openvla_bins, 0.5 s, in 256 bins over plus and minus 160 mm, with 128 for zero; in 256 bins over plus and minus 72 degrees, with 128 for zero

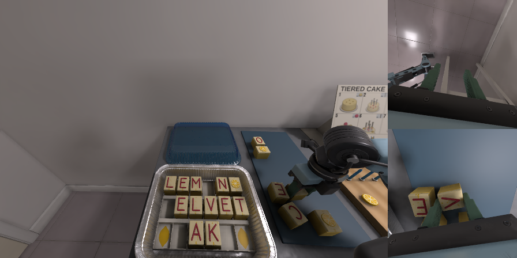R 331 200 409, 0 78 62, 100 -5 6, 44. L -415 195 229, 0 78 63, 1 -63 78, 50. Base. Head -10 38. Camera 454, 0 -78 -62

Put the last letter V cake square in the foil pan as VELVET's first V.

127 105 110 129 129 129 100 128 128 128 128 128 128 115 128 128 128 128 128
